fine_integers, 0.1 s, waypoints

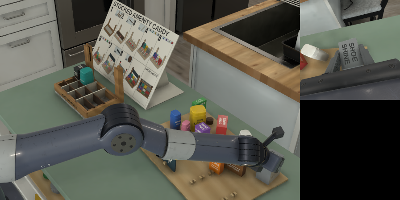R 829 -300 79, 76 9 -64, 12 -99 0, 46. Base. Camera -34 -794 963, 51 63 -59, 78 -62 0
82855,-29966,7912,-28004,-1664,-13010,4562,0,0,0

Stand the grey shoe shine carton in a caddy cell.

82909,-29983,7918,-27921,-1837,-12953,4271,55,6,-11
